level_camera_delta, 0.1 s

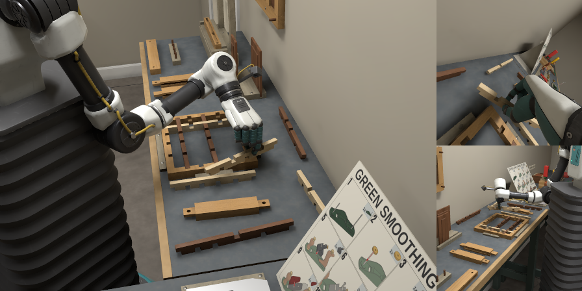R 47 727 1078, 3 99 -14, 52 -14 -84, 1, tips 15 35 124, 16 57 125, 7 45 63, -10 42 56, -22 42 50. Base. Camera 797, -3 55 83, 100 5 0

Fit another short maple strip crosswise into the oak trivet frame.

R501500500500500500499t502511497i502490496m500500500r500500500l500500500 B532540461
